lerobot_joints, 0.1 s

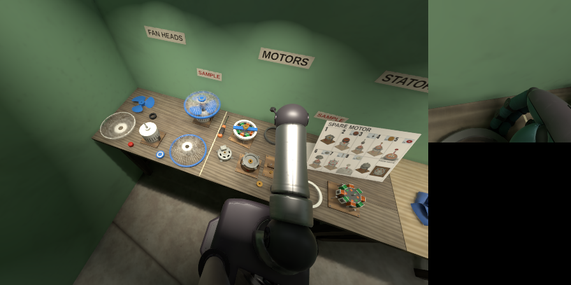R joints -9 81 -14 58 -41 25 90, 733 -54 15, 0 0 -100, 69 -72 0, 22, tips 14 28 124, 23 66 126, 6 65 125, -10 40 66, -22 39 60. Torso joints 822. Base. Camera 7 177 873, 49 17 -85, 33 -94 0
{"j1.pos": -8.5, "j2.pos": 80.6, "j3.pos": -13.7, "j4.pos": 57.7, "j5.pos": -41.0, "j6.pos": 24.7, "j7.pos": 90.2, "grip.pos": 23, "thumb_x.pos": 14.0, "thumb_y.pos": 27.9, "thumb_z.pos": 124.4, "index_x.pos": 23.4, "index_y.pos": 65.5, "index_z.pos": 125.6, "middle_x.pos": 6.3, "middle_y.pos": 65.2, "middle_z.pos": 125.2, "ring_x.pos": -9.8, "ring_y.pos": 40.4, "ring_z.pos": 66.1, "little_x.pos": -21.5, "little_y.pos": 39.2, "little_z.pos": 59.6, "t1.pos": 822.3, "forward.pos": 0.0, "left.pos": 0.0, "turn_left.pos": 0.0}

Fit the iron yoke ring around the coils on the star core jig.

{"j1.pos": -8.7, "j2.pos": 81.1, "j3.pos": -14.1, "j4.pos": 57.5, "j5.pos": -41.1, "j6.pos": 24.7, "j7.pos": 90.6, "grip.pos": 12, "thumb_x.pos": 15.1, "thumb_y.pos": 33.0, "thumb_z.pos": 124.4, "index_x.pos": 23.4, "index_y.pos": 59.6, "index_z.pos": 125.6, "middle_x.pos": 6.3, "middle_y.pos": 60.3, "middle_z.pos": 125.2, "ring_x.pos": -9.8, "ring_y.pos": 40.4, "ring_z.pos": 66.4, "little_x.pos": -21.4, "little_y.pos": 39.3, "little_z.pos": 59.6, "t1.pos": 821.9, "forward.pos": -0.1, "left.pos": -0.2, "turn_left.pos": 0.0}
